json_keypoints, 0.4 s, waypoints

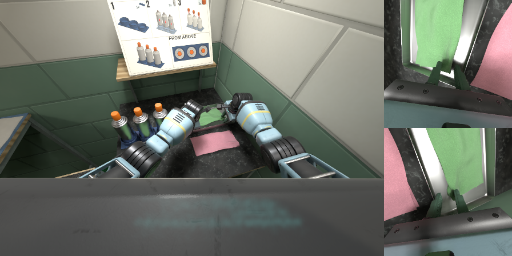R 643 -198 37, 31 18 -93, 90 25 35, 30. L 590 -6 36, 36 0 -93, -90 -25 -35, 30. Base. Camera 84 0 638, 63 0 -78, 0 -100 0
{"right": {"points": [606.2, -220.1, 149.5, 620.5, -204.4, 28.8, 665.5, -192.0, 46.1]}, "left": {"points": [547.1, -5.8, 147.6, 567.5, -12.6, 26.9, 613.0, 0.3, 44.4]}, "base": [0.0, 0.0, 0.000]}

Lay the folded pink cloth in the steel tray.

{"right": {"points": [571.6, -228.6, 180.0, 585.8, -212.8, 59.3, 630.9, -200.4, 76.5]}, "left": {"points": [515.6, -13.6, 179.1, 535.7, -20.4, 58.3, 581.3, -7.5, 75.7]}, "base": [-0.1, -0.1, 0.000]}
